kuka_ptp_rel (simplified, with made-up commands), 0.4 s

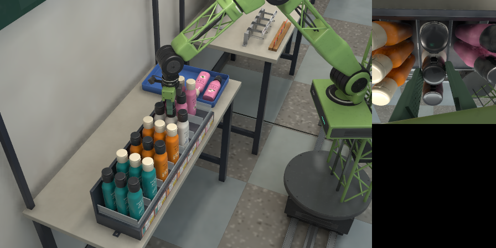R joints -18 38 89 0 53 28, 876 271 239, 0 -1 -100, -16 -99 0, 38. Torso joints 610. Base. Camera 822 1620 1374, 0 -74 -67, -100 0 0

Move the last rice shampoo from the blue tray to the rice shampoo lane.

PTP_REL {A1 0.02, A2 0.51, A3 0.34, A4 0.01, A5 -0.79, A6 -0.02}
GRIP(30.1)
